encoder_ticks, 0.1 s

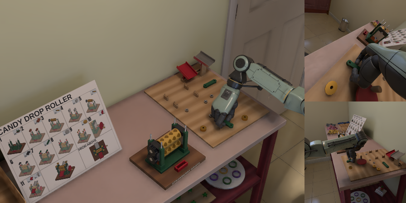R joints 5 12 85 37 -98 -90, 521 78 14, 0 -1 -100, 0 100 -1, 4, tips 23 39 128, 24 71 130, 8 52 83, -13 49 74. Torso joints 780. Base. Camera -197 1321 1358, 51 -56 -66, -74 -67 0
2110,2181,3012,2468,927,1022,4,23,39,128,24,71,130,8,52,83,-13,49,74,780,0,0,2048

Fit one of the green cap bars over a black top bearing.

2103,2183,3035,2471,911,1043,0,23,44,126,25,66,127,8,52,79,-13,50,71,780,0,0,2048
